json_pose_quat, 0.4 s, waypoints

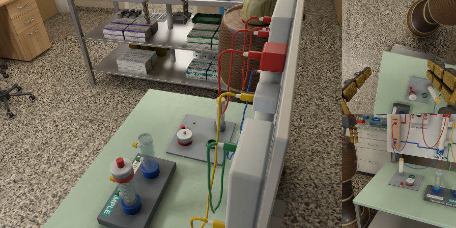R 331 -396 304, 0 0 -100, 0 100 0, 132. Base. Camera 1436 -212 734, -77 -14 -62, -12 99 -8
{"arm": {"position": [0.331, -0.396, 0.304], "rotation": [0.000, 0.000, -1.000, 0.000], "gripper": 0.132}, "base": [0.000, 0.000, 0.000]}

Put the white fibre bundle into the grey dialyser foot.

{"arm": {"position": [0.332, -0.398, 0.303], "rotation": [0.001, 0.000, -1.000, -0.001]}, "base": [0.054, -0.086, 0.214]}
